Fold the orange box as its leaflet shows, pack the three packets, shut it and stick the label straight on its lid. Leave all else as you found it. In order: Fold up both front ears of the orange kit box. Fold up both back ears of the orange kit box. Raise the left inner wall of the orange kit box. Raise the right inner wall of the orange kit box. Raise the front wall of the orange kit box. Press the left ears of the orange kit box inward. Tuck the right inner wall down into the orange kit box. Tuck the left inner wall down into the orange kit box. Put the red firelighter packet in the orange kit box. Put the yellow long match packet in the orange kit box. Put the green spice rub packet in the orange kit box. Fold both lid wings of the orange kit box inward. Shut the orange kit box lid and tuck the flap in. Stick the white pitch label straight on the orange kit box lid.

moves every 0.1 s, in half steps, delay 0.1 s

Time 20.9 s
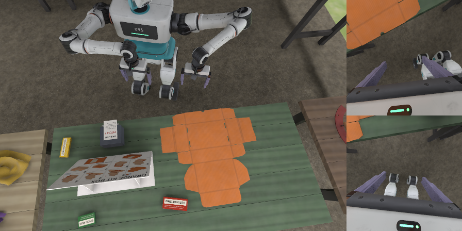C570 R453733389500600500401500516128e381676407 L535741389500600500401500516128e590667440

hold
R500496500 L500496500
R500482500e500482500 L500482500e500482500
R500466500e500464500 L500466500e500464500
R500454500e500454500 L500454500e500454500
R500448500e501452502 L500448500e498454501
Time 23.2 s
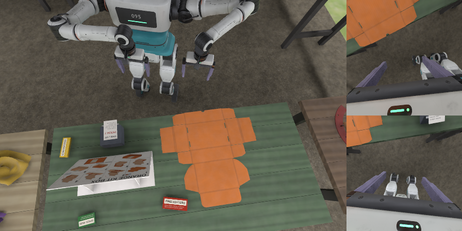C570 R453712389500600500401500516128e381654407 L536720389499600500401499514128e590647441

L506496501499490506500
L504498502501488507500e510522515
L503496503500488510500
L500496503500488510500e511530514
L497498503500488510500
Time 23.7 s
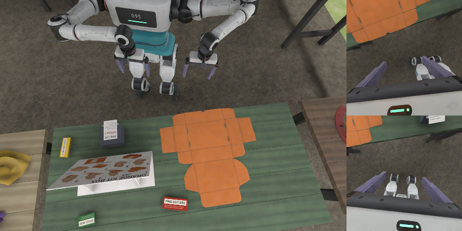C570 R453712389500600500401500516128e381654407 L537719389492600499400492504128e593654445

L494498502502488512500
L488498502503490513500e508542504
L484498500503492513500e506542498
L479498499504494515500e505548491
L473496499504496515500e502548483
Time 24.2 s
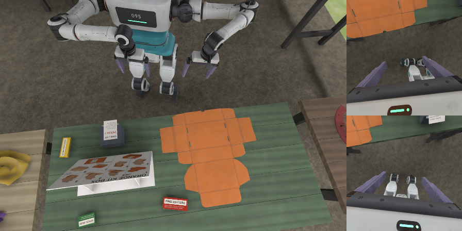C570 R453712389500600500401500516128e381654407 L534718389480598500402480494128e596664446

L467496498503498513500e497544474
L465494498505502512500e494544468
L461490496503504510500e492542462
Re498500501 L458488496504506507500e487530456
L458486496504508505500e485524450
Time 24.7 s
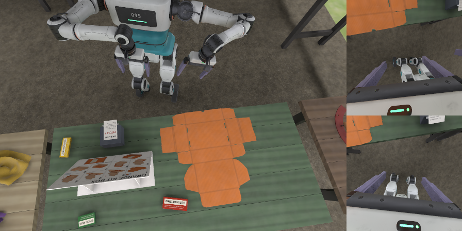C570 R453712389500600500401500516128e381654407 L525717389469595503405469492128e595676439

L456482494503508503500e481516448
L458480496501510502500e478508448
L462480498500512497500e478498448
L465478498499512496500e475492448
L469476497499510493500e474484449
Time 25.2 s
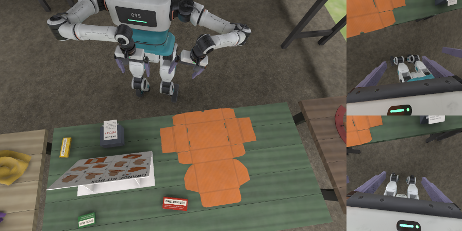C570 R453712389500600500401500516128e381654407 L514712388468594508405468500128e589680425

L472476497497510490500e475476454
L477478498495510488500e471470456
Re500500500 L480478498496510485500e474468462
L485478497496508485500e475464466
L489478496494506487500e478466474
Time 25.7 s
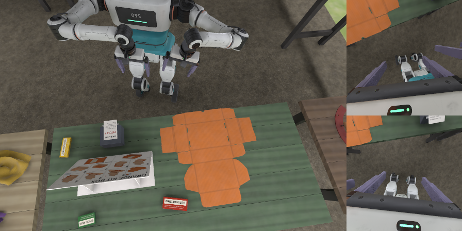C570 R453712389500600500401500516128e381654407 L507706388479597508403478510128e581673413

L493478498494504487500e475464476
L496480498494504487500e480464483
L497482497494502487500e479466484
L499484498495502488500e483468488
L499486498495502491500e485474491
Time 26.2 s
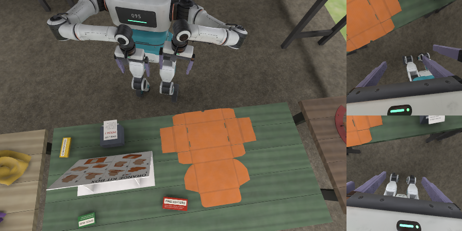C570 R453712389500600500401500516128e381654407 L505700387493600503401492515128e575663407

L500488497496500493500e488476495
L502492499496500493500
hold
L500498500
hold
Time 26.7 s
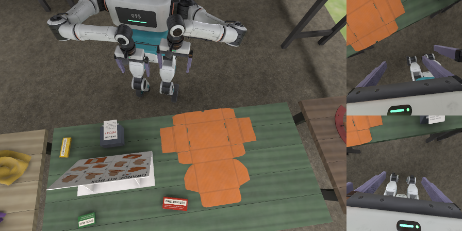C570 R453712389500600500401500516128e381654407 L505697387500600500401500516128e573658405

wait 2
B500500502
B500500508
B500500516
B500500525
B500500534
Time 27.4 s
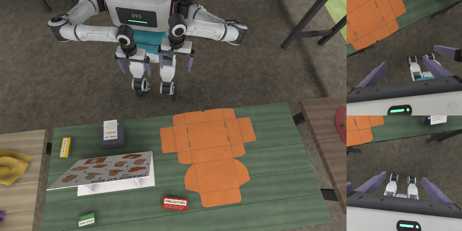C570 R455712389500600500401500513128e382654405 L507697388500600500401500514128e574658408

B500500542
L503500500 B500500549
B500500556
R503500500 B500500562
B500500567
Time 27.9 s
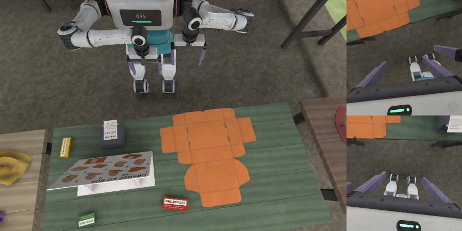C570 R471712389500600500400500497128e396654393 L523697396500600500400500497128e585658428

B500500572
B500500576
B500500579
B500500580
B500500581
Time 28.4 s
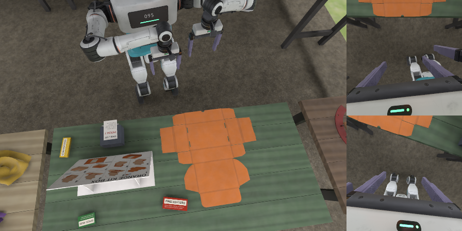C570 R496712395500600500405500469128e424654378 L544697416500600500405500470128e596658464

B500500582
B500500581
B500500579
B500500576
B500500573
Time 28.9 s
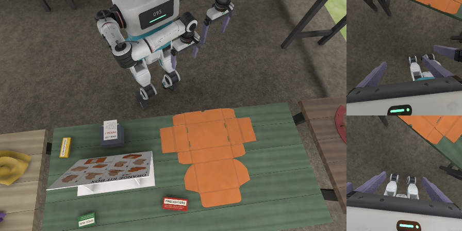C570 R521712410500600500419500442128e457654371 L560697444500600500419499442128e595658505

B500500568
B500500563
B500500557
B500500550
B500500543
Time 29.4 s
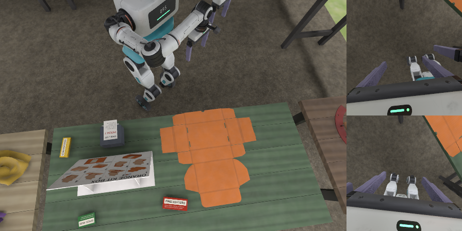C570 R538712427500600500436500423128e485654374 L567697470500600500436499423128e585658537

R499500498 B500500535
B500500527
L499500498 B500500518
B500500510
R499500498 L500500497 B502500503
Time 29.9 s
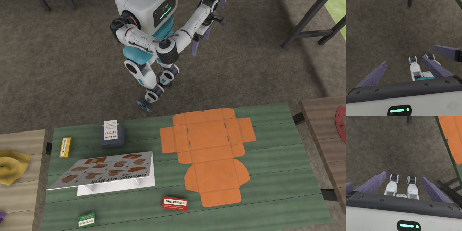C570 R544712436500600500446500416128e498654377 L567697483500600500446499416128e577658552

B510500500
B520500499
B531500500
B541500500
B549500500
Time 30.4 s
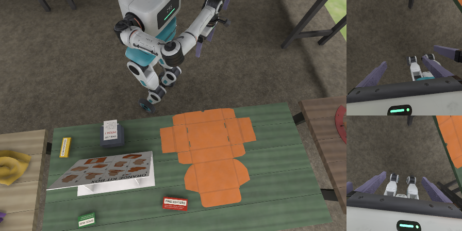C570 R550712432500600500446500416128e505654373 L574697479500600500446500416128e584658548

B555500500
B561500500
B565500500
B567500500
B567500500
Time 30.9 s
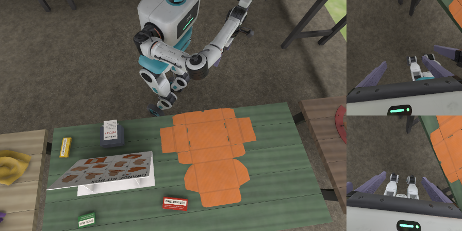C570 R576712416500600500446500416128e531654356 L600697462500600500446500416128e610658531

R500500500 B565500500
B562500500
B557500499
B550500499
B543500500
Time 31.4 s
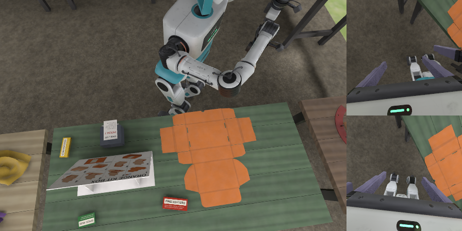C570 R606712396500600500446500416128e560654337 L629697443500600500446500416128e639658512

B534500500
B524500500
B514500500
B505500499
B500500492
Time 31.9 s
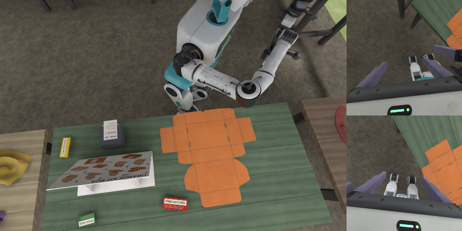C570 R620712387500600500446500416128e574654328 L644697434500600500446500416128e653658503

B499500482
B500500471
R500500497 L500500497 B500500461
B500500452
R499500498 L499500498 B500500444
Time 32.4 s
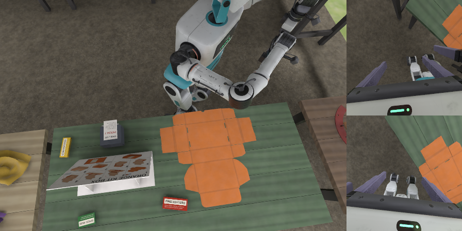C570 R616712381500600500439500421128e566654325 L643697425500600500439500421128e658658494

B501500436
B501500430
B500500426
B500500423
B500500421
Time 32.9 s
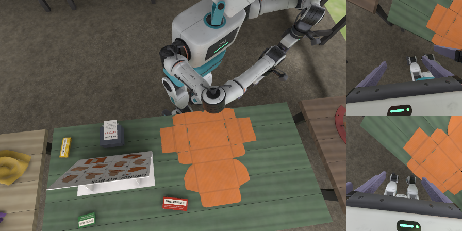C570 R601712363500600500422500438128e538654322 L638697400500600500422500438128e670658462

B500500421
L499500498 B500500423
B500500425
L500500500 B500500429
B500500435
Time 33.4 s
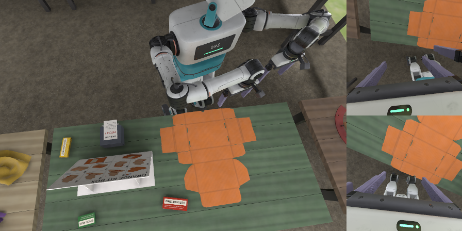C570 R577712348500600500407500464128e506654327 L623697372500600500407500464128e672658422

B500500442
L501500502 B500500450
B500500458
B500500468
B500500478
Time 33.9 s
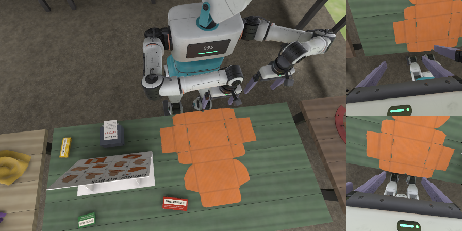C570 R559712342500600500401500484128e484654336 L609697356500600500401500484128e667658394

L501500502 B500500489
R503500500
hold
hold
L500500500
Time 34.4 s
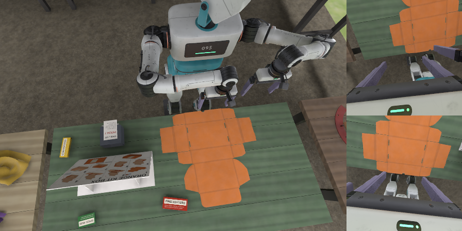C570 R555712341500600500401500488128e480654338 L606697353500600500401500488128e665658389

hold
hold
R466530497500500500460 L503546500500500500460e510506515
R431560495500500500460 L503592500500498500460e516520523
R415572495500500500460 L503610500500498500460
R417570494500498500500 L506608501500500500460
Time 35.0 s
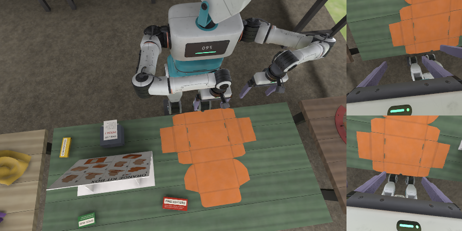C570 R548718341500600500401500488127e473658338 L606707353500600500401500488114e667660392

R418568495501498502460 L507608502500500500460
R418568495501500502460 L504608502498498501460
R417570494501500502460 L503608500498498501460
R418570495500498500460 L504608499500500500460
R420568494500498500472 L506608501
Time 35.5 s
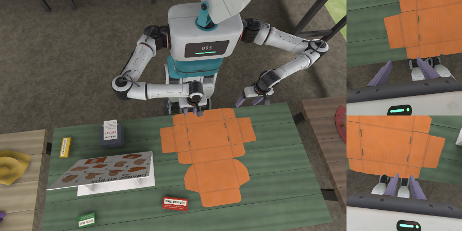C570 R525738339500600500401500487028e450669342 L607737353499600500401499486088e670673395

R418568492 L504604502499498498460
R417570494e435522544 L503594500497498500460e500522500
R424570496 L502580499498500501460e496526498
R445566496 L502558499500500500460
R470564499 L500540500500500500460
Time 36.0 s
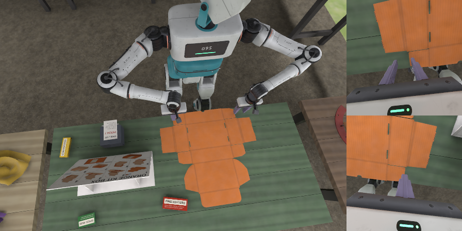C570 R503757338501600500401501486000e430677354 L608764353500600500401500486043e670682395

R489554499 L500520500499500498479
R499540498 L500510500
R502522499
hold
hold
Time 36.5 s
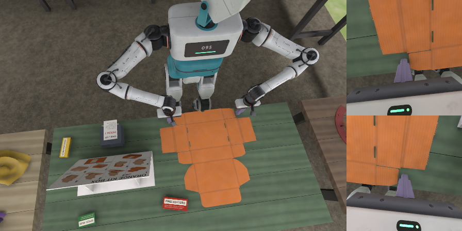C570 R499768338500600500401500486000e429682356 L608768353500600500401500486000e669684394

hold
hold
R517504502 L487506497
R531502503 L473502496
R528500503 L471502496500500503500
R514498501 L486500499
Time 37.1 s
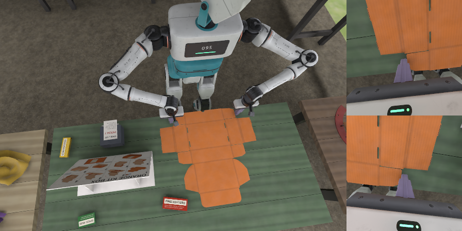C570 R502768338499600500401499486000e431682354 L606768353501600500401501486000e668685392

R511486501 L487486497
R514468501500498497500 L485470497
R524450504 L476450496
R528450505 L472450497
R506500501 L493500501
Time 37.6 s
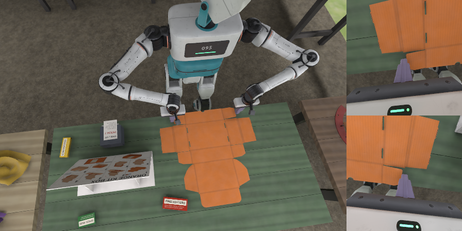C570 R504761338498600500401498486000e432680353 L604761353502600500401502486000e667683390

R482552497 L518554503
R486552499 L514552504
R501518502 L498518501
R514486501 L486486499
R523468502 L478468495
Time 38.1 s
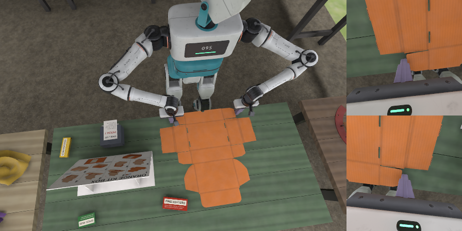C570 R502767338500600500401500486000e431682354 L606767353500600500401500486000e668685392

R538450505 L464450494
R553440508 L447440492
R569450511501500492500 L431450489499500508500e478482458
R577472512503500487500 L422472487497500513500
R577494512503500485500 L423494486496500517500
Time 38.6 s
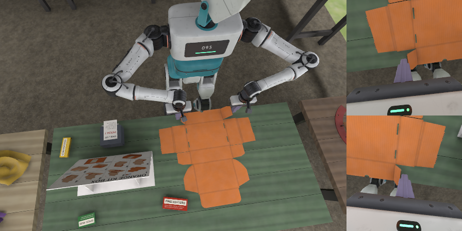C570 R514754340501600500401501486000e437678349 L594754351499600500401499486000e664681385

R577502512502500477500e524512488 L423502488495500522500
R574524511504502473500e512522495 L427524490496500527500
R567542509504500473500 L431542489496500527500
R550552508502500480500 L450552492497500521500
R532550504501500486500 L469550497499500514500
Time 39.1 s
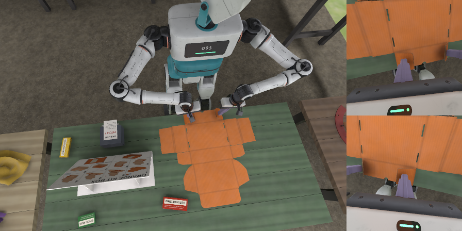C570 R533760343521598503403521486000e444683346 L575760349478598497403478487000e659687379

R515532503 L486534499
R503514500
L499504498
R500502500 L500500500
R492484499500500503500 L507482502500500497500
